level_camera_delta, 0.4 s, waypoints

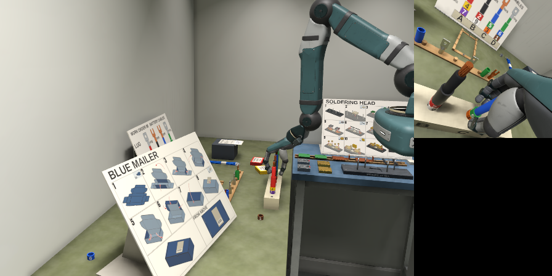R 261 446 1253, 0 100 -1, -80 0 59, 28, tips 15 25 125, 24 68 126, 7 69 125. Base. Camera 1339, 0 25 97, 100 0 0

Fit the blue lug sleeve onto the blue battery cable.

R491388495500498500499t500500500i500500500m500501500 B500500500
